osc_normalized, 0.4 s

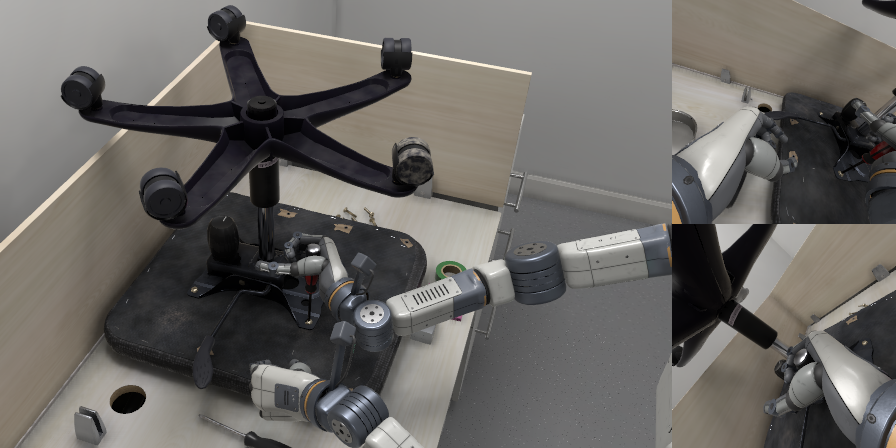R 716 -90 214, 100 3 0, 3 -100 0, 20, tips 14 -3 124, 20 31 86, 5 33 84, -9 30 80, -20 32 74. L 640 79 137, 28 -77 -58, -94 -35 0, 15, tips 15 -26 125, 15 -68 125, 7 -43 74, -10 -40 66, -21 -39 59. Camera 344 779 1033, 23 -74 -63, -95 -32 3

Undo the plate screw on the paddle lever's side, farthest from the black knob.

[0.001, -0.004, 0.000, 0.000, 0.000, 0.000, 0.66, -0.001, 0.032, 0.000, -0.006, 0.000, -0.031, 0.000, -0.019, -0.057, 0.000, -0.014, -0.054, 0.006, -0.012, -0.040, 0.000, 0.000, 0.000, 0.000, 0.000, 0.000, 0.69, 0.000, 0.000, 0.000, 0.000, 0.000, 0.000, 0.000, 0.000, 0.000, 0.000, 0.000, 0.000, 0.000, 0.000, 0.000]
